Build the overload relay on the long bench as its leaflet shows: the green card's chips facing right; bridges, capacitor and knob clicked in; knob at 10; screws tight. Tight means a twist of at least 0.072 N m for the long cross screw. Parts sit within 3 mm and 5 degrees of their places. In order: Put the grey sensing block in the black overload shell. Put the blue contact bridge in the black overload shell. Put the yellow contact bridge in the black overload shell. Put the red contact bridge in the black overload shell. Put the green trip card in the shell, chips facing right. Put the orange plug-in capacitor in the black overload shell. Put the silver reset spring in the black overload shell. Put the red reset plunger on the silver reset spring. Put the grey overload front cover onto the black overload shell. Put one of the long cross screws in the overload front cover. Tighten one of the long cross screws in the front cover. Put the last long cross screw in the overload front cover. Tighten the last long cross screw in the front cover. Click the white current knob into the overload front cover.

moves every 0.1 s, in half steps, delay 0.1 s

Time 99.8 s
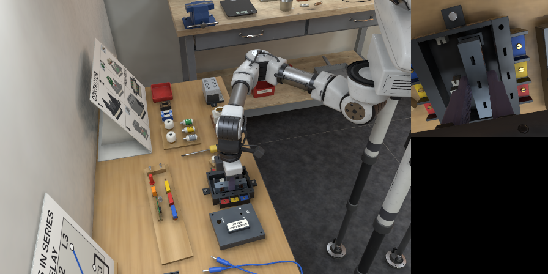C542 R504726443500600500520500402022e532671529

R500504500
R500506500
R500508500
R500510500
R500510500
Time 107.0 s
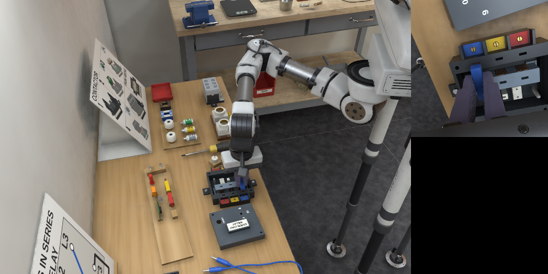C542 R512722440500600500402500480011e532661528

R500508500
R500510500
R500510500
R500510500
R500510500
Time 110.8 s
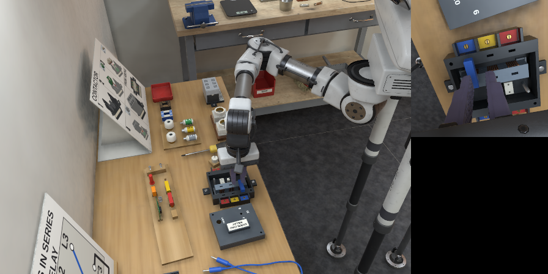C542 R508717440500600500402500480017e533660528

R389490504500494500509
R383498504
R382500506499496502500
R382502506499494502500
R383502504
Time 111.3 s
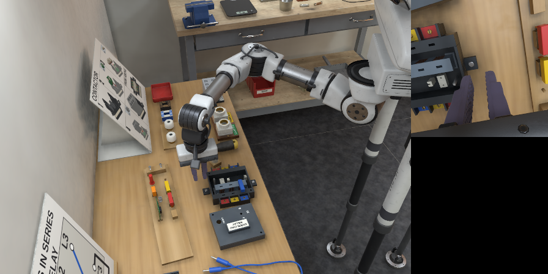C542 R478715442501600500403500476017e527660519

R394508504501496503500
R408516504501496503500
R438524503
R466528502499498502500
R485522500
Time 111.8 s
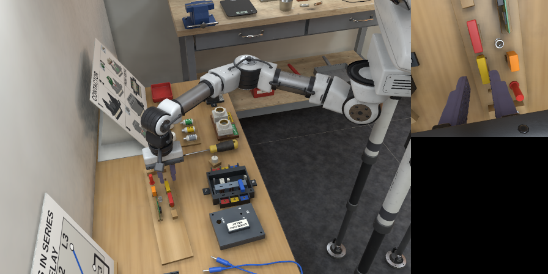C542 R455718443500600500404500473026e521663506

hold
hold
R499500502
hold
R501512503
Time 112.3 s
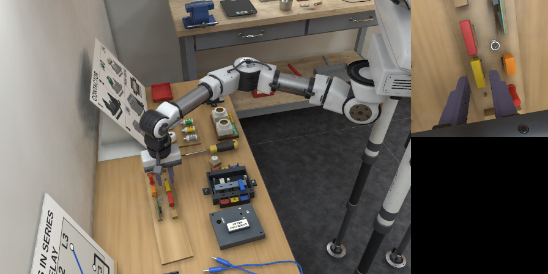C542 R454720443500600500404500472026e520665505

R503526503
R501532503
R500530500500500500474
R501520498
hold
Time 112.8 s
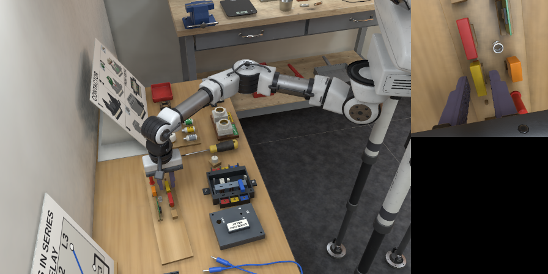C542 R454727444500600500404500472026e520667506

hold
hold
hold
R500498500
R500484500
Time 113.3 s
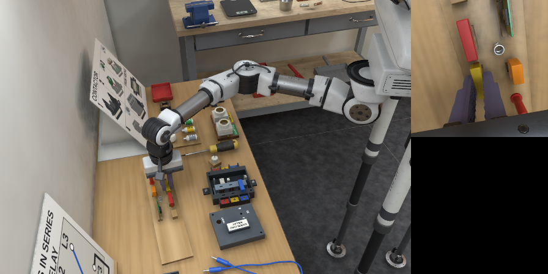C542 R454727444500600500404500472011e520668506

R502464501
R523442499500502500500
R552430496
R582440495500504500500
R604464491501506498500
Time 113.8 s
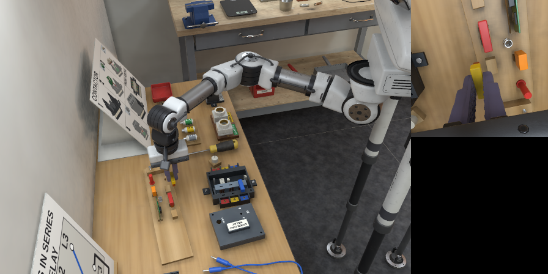C542 R462714443499600500404499474011e522662509

R614486490501506498500e526490550
R619494490501504498500e523498545
R619500490501504498500e523496541
R618504492501506498500
R597520491
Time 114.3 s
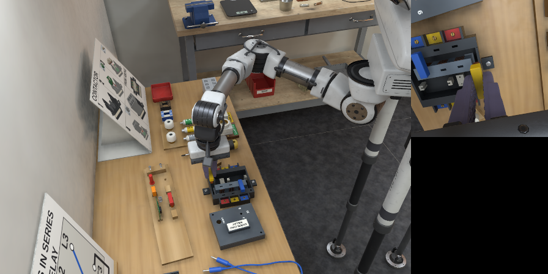C542 R492711440499600500402499478011e529658521

R571538493499504497500
R539546496
R515540499
R502524501
R500510500
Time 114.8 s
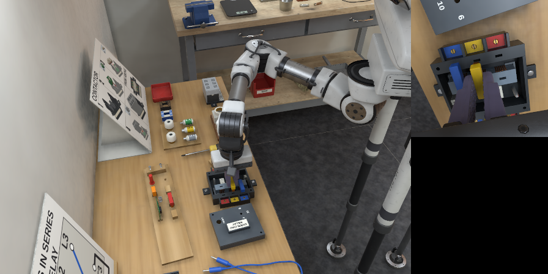C542 R505720439500600500402500481011e531660525

hold
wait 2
R498500499
R498504499
hold
R500504500
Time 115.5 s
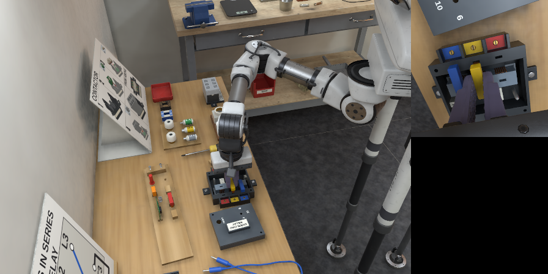C542 R505721439500600500402500481011e531661525

R500504500
R500504500
R500506500
R500508500
R500510500
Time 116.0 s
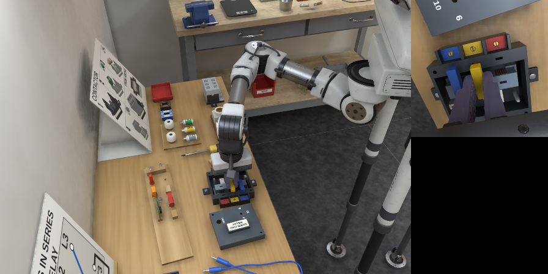C542 R505722439500600500402500481011e531662525

R500510500
R500510500
R500508500
R500506500
R500500500
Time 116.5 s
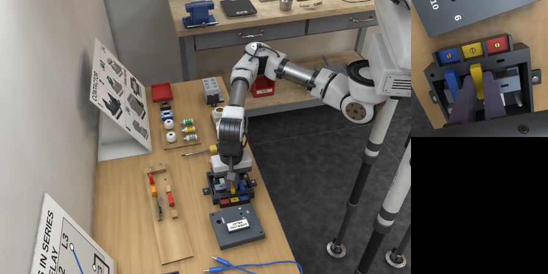C542 R505725439500600500402500481011e530663525

hold
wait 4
R500506500
R500512500
R500518500
R500522500
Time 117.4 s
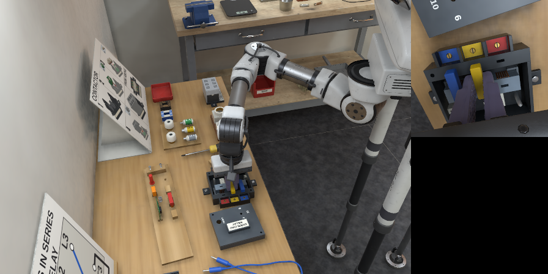C542 R505725439500600500402500481011e530663525

hold
hold
R498514499
R498508499
R501502498
R501498498
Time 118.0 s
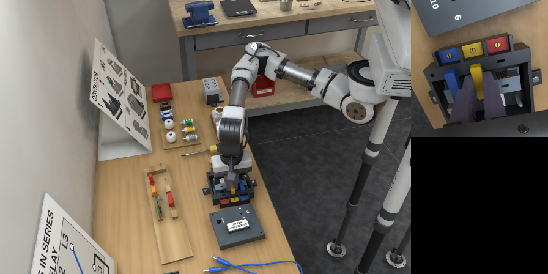C542 R505725439500600500402500480011e530663525

R500496500
hold
hold
R500500500
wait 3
R500500500500500500510
R500500500500500500506
hold
hold
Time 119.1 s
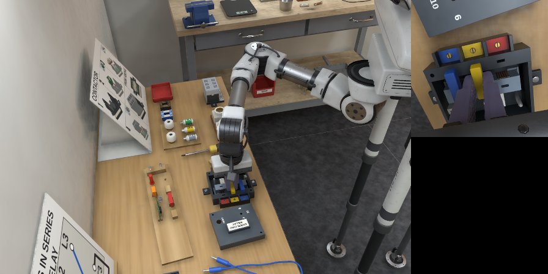C542 R505725439500600500402500480011e531663526

hold
hold
R500492500
R498472499
R480458496
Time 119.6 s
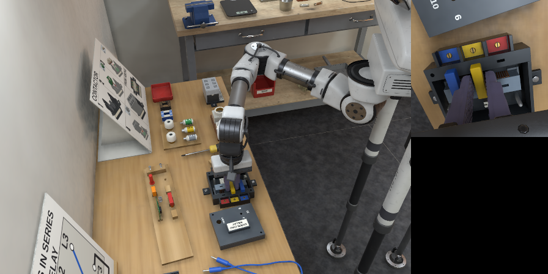C542 R505724439500600500402500480017e531663526

R444454491500498500500
R413466485500496500500
R392482482500494500500
R385494480500494500509
R381500479500494500500
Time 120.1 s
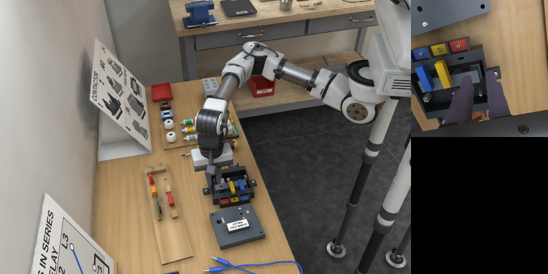C542 R488715436500600500402500478017e527659518

R385506480499494502500
R397512482499494502500
R418520486
R450528492501498503500
R476526496
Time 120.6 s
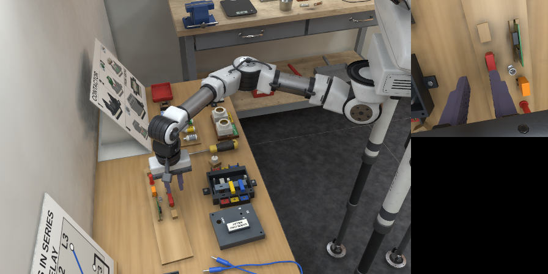C542 R461717432501600500404501473026e519662500

R492516499
hold
hold
R500500500
R500504500
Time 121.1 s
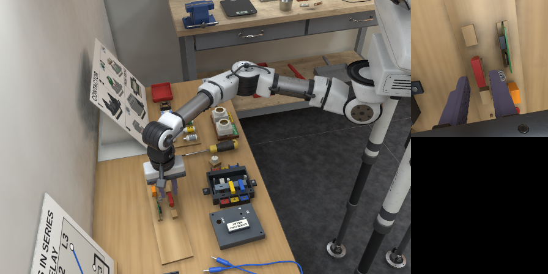C542 R458720431500600500404500473026e518664498

R500518500
R502528501
R502530501
R500522500500498500474
R500512500
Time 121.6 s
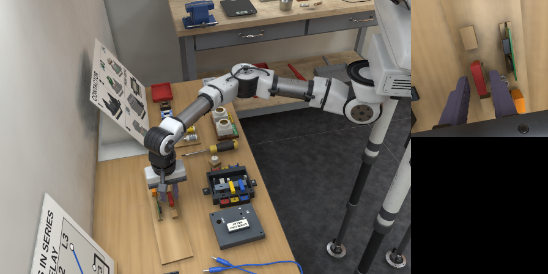C542 R458725431500600500404500473026e518666499

hold
hold
hold
hold
R500492500
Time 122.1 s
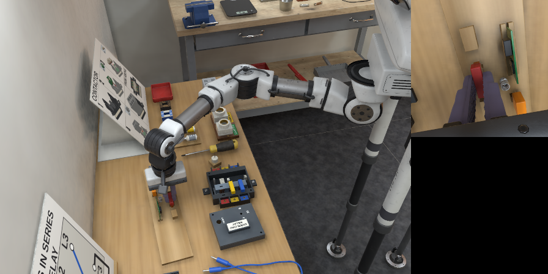C542 R458727431500600501404500472011e518667499

R500474500
R512452502500502500500
R540432507
R570430512500504500500
R596452516500506500500
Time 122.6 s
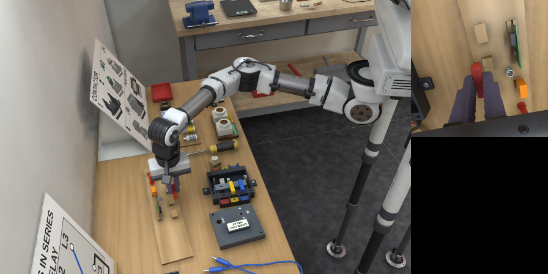C542 R463715432499600500404500473011e519662501

R612478517500508500500
R620494519501508498500
R614508518501506498500e528500557
R590526514499506497500
R560542509
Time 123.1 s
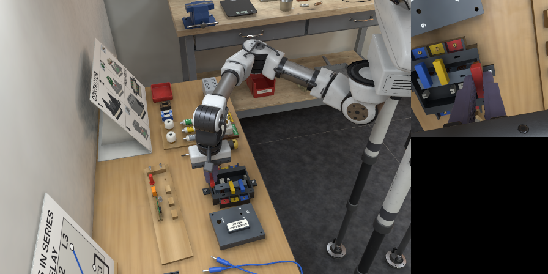C542 R492712436498600500402499479011e527657518

R530546505
R508536501
R500518500
hold
hold
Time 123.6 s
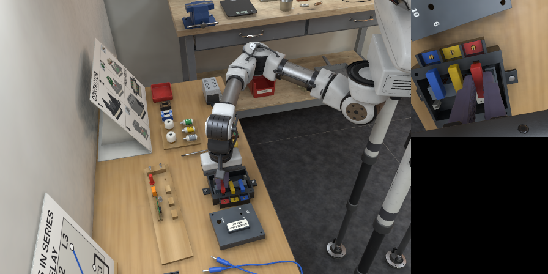C542 R497720437500600500402500480011e529661522

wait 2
R500502500
R500504500
R500504500
R500504500
hold
R500506500
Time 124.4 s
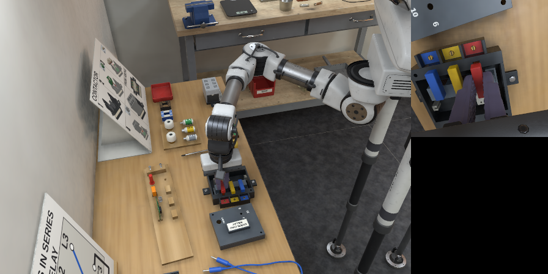C542 R497721437500600500402500480011e529661522

R500508500
R500510500
R500510500
R500510500
R500510500
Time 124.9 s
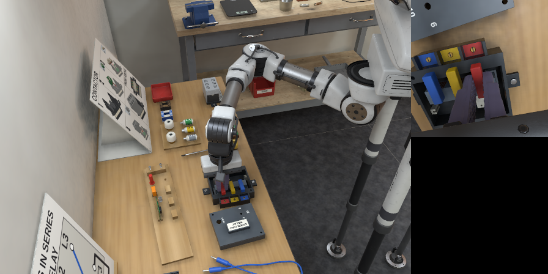C542 R497723437500600500402500480011e529662522

hold
R500500500
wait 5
R500506500
R500512500
R501518498
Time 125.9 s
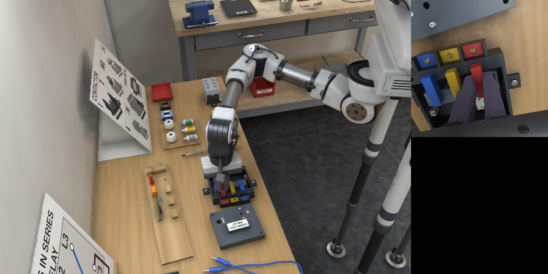C542 R498724437500600500402500480011e529663522

R501522498
R501522498
hold
R501514498
R501508498
R501502498
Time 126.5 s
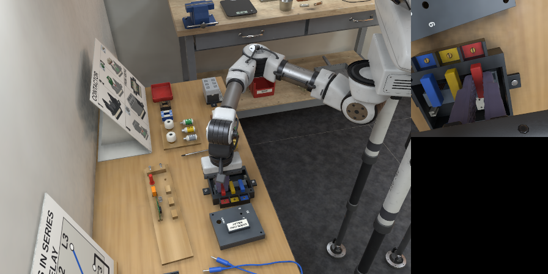C542 R498724437499600500402499480011e528663522

R501498498
R501496498
hold
hold
R500500500500500500500
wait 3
R500500500500500500510
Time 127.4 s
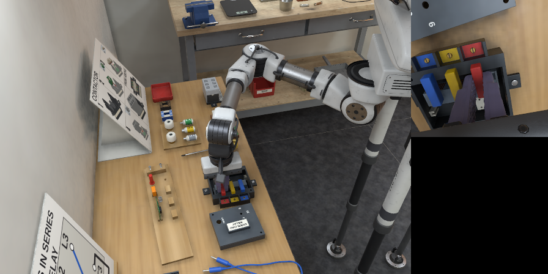C542 R498724437499600500402499480011e529663522

R500500500500500500506
hold
hold
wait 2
R500492500
R499472497
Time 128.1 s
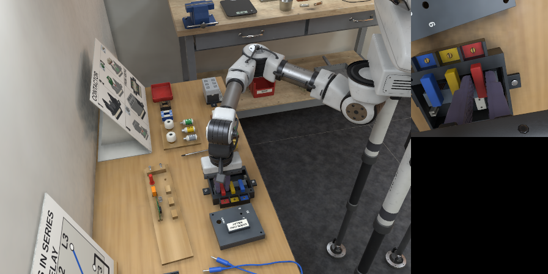C542 R498724437499600500402499480017e529663522

R482458492
R446458478500498500500
R412468466500496500500
R396484458500494500500
R388496456500494500506
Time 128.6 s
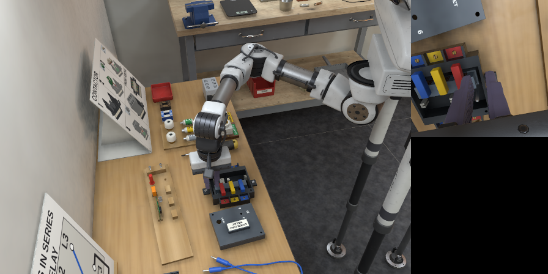C542 R487715433500600500402500479017e525659515

R386502457500494500500
R389502458499494502500
R399504461499494502500
R418508467499494502500
R446518478
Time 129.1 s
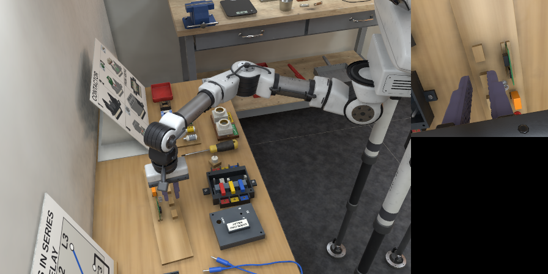C542 R458715423501600500403500474023e517662491

R470520490
R487512496
R496504499
hold
hold
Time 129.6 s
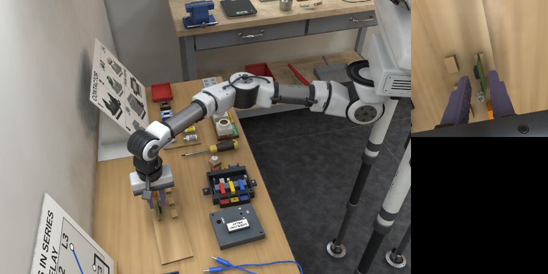C542 R451718420500600500404500472023e516664482

R499518502
R501534503
R501538503
R500532500500500500477
R500518500
